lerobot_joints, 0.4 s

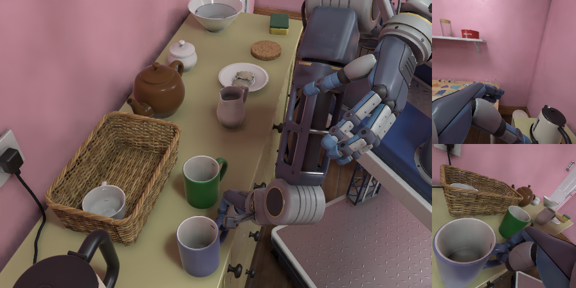R joints -22 47 13 99 123 -64 2, 689 13 63, 39 -5 -92, -20 -98 -3, 0, tips 11 40 101, 18 42 105, 4 52 104, -11 44 102. L joints 6 -15 6 124 -60 19 133, 648 165 451, 74 -31 -59, -41 -91 -5, 81, tips 13 10 103, 18 -89 104, 3 -89 105, -11 -90 102. Torso joints 517. Camera 922 431 762, -33 -63 -70, -88 47 0
{"right_j1.pos": -22.4, "right_j2.pos": 47.3, "right_j3.pos": 13.1, "right_j4.pos": 98.9, "right_j5.pos": 123.4, "right_j6.pos": -64.3, "right_j7.pos": 1.9, "right_grip.pos": 0, "right_thumb_x.pos": 10.6, "right_thumb_y.pos": 39.9, "right_thumb_z.pos": 100.8, "right_index_x.pos": 17.8, "right_index_y.pos": 41.6, "right_index_z.pos": 105.0, "right_middle_x.pos": 3.9, "right_middle_y.pos": 52.4, "right_middle_z.pos": 103.6, "right_ring_x.pos": -10.8, "right_ring_y.pos": 43.9, "right_ring_z.pos": 102.2, "left_j1.pos": 6.1, "left_j2.pos": -15.3, "left_j3.pos": 5.7, "left_j4.pos": 123.6, "left_j5.pos": -60.0, "left_j6.pos": 18.9, "left_j7.pos": 132.7, "left_grip.pos": 100, "left_thumb_x.pos": 12.6, "left_thumb_y.pos": 10.3, "left_thumb_z.pos": 103.3, "left_index_x.pos": 17.8, "left_index_y.pos": -89.0, "left_index_z.pos": 104.3, "left_middle_x.pos": 3.4, "left_middle_y.pos": -89.5, "left_middle_z.pos": 105.3, "left_ring_x.pos": -10.6, "left_ring_y.pos": -90.1, "left_ring_z.pos": 102.1, "t1.pos": 516.5}

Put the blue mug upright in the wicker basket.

{"right_j1.pos": -22.9, "right_j2.pos": 44.1, "right_j3.pos": 13.5, "right_j4.pos": 98.3, "right_j5.pos": 124.6, "right_j6.pos": -68.7, "right_j7.pos": -0.5, "right_grip.pos": 0, "right_thumb_x.pos": 18.7, "right_thumb_y.pos": 67.3, "right_thumb_z.pos": 83.4, "right_index_x.pos": 15.0, "right_index_y.pos": 16.1, "right_index_z.pos": 89.2, "right_middle_x.pos": 4.1, "right_middle_y.pos": 44.1, "right_middle_z.pos": 99.9, "right_ring_x.pos": -9.0, "right_ring_y.pos": 36.3, "right_ring_z.pos": 98.3, "left_j1.pos": 6.1, "left_j2.pos": -15.3, "left_j3.pos": 5.7, "left_j4.pos": 123.7, "left_j5.pos": -60.1, "left_j6.pos": 18.9, "left_j7.pos": 132.7, "left_grip.pos": 100, "left_thumb_x.pos": 12.6, "left_thumb_y.pos": 10.3, "left_thumb_z.pos": 103.3, "left_index_x.pos": 17.8, "left_index_y.pos": -89.0, "left_index_z.pos": 104.3, "left_middle_x.pos": 3.4, "left_middle_y.pos": -89.5, "left_middle_z.pos": 105.3, "left_ring_x.pos": -10.6, "left_ring_y.pos": -90.1, "left_ring_z.pos": 102.1, "t1.pos": 516.6}
